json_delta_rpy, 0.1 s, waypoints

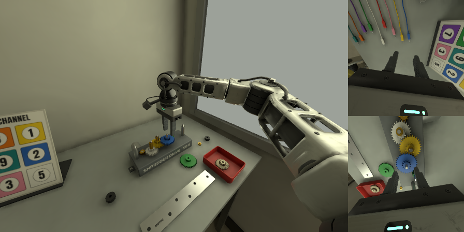R 507 -204 123, 0 0 -100, 97 23 0, 42. L 382 366 182, 0 1 -100, 98 -21 0, 40. Base. Camera 122 -40 413, 79 -39 -47, -44 -90 0

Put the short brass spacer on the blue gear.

{"right": {"position": {"x": -10.4, "y": -61.0, "z": 12.6}, "rotation": {"roll": 0.0, "pitch": 0.1, "yaw": -0.1}}, "left": {"position": {"x": 0.4, "y": -0.1, "z": -0.5}, "rotation": {"roll": 0.2, "pitch": 0.2, "yaw": 0.0}}, "base": {"forward": -0.3, "left": 0.0, "turn_left": 0.0}}
